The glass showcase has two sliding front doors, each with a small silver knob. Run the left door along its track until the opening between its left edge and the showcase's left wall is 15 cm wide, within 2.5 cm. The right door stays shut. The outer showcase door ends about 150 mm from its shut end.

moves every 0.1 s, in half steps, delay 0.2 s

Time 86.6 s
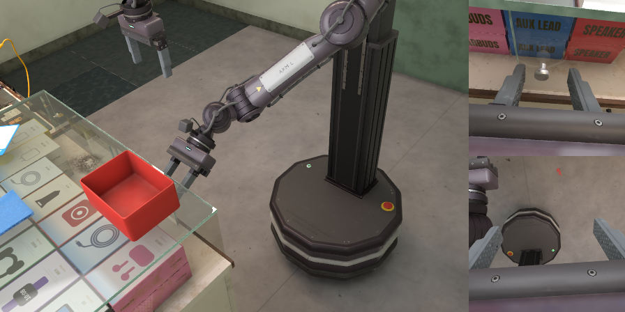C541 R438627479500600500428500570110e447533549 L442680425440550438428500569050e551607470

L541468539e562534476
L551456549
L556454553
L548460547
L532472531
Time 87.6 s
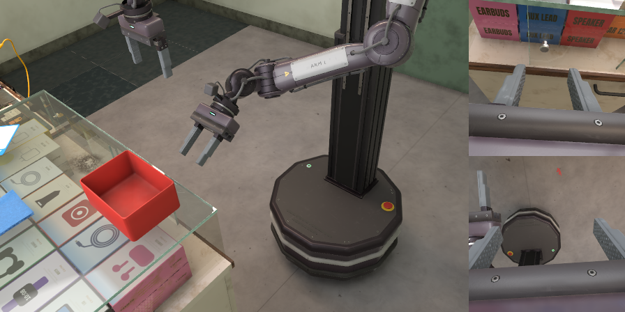C541 R438627479500600500428500570110e447533549 L456668440440550438428500570050e572615461

hold
hold
hold
hold
hold
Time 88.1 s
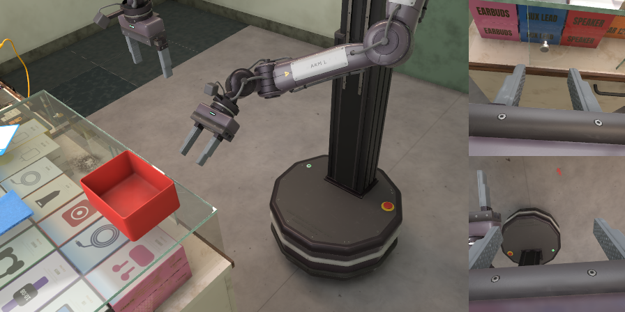C541 R438627479500600500428500570110e447533549 L456668440440550438428500570050e572615461

hold
hold
hold
hold
hold
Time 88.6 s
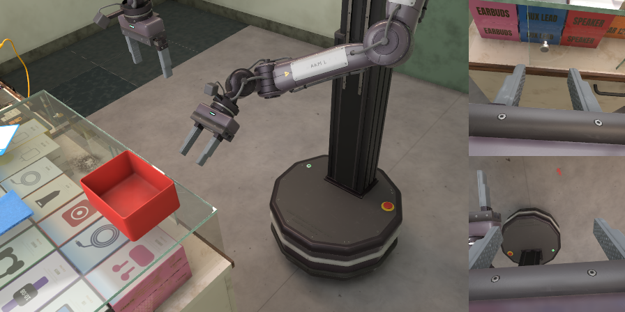C541 R438627479500600500428500570110e447533549 L456668440440550438428500570050e572615461

done
